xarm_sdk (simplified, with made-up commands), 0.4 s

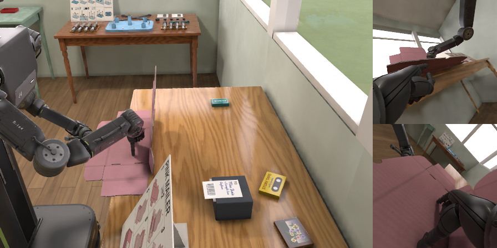R 486 -15 790, 0 0 -100, -4 100 0, 62, tips 12 -11 103, 13 89 104, 5 37 62, -9 34 55, -18 33 50. L 291 115 685, 42 -76 -50, -49 28 -83, 0, tips 22 -70 73, 23 -121 81, 5 -34 54, -8 -32 49, -20 -31 46. Base. Camera 664 -1099 1567, 3 85 -53, 100 -4 -1
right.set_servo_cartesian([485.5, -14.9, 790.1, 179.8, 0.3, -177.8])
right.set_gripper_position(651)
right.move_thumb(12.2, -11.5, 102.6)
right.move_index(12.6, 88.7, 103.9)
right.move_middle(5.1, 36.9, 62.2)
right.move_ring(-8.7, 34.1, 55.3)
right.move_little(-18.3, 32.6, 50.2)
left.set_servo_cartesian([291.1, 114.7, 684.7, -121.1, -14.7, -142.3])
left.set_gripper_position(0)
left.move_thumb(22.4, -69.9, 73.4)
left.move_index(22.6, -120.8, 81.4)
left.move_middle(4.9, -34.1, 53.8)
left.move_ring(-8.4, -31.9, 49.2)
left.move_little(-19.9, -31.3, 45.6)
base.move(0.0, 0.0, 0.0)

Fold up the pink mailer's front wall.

right.set_servo_cartesian([485.1, -16.1, 782.8, 179.9, 0.0, -178.0])
right.set_gripper_position(492)
right.move_thumb(15.0, -7.5, 104.2)
right.move_index(13.2, 89.1, 103.7)
right.move_middle(5.1, 36.9, 62.1)
right.move_ring(-8.7, 34.1, 55.1)
right.move_little(-18.0, 32.7, 50.5)
left.set_servo_cartesian([290.1, 114.8, 695.2, -122.2, -15.8, -143.3])
left.move_thumb(23.0, -70.0, 73.3)
left.move_index(22.8, -120.6, 81.6)
left.move_middle(4.9, -33.7, 53.7)
left.move_ring(-8.7, -31.7, 49.7)
left.move_little(-19.9, -30.8, 46.1)
base.move(0.1, 0.0, 0.0)
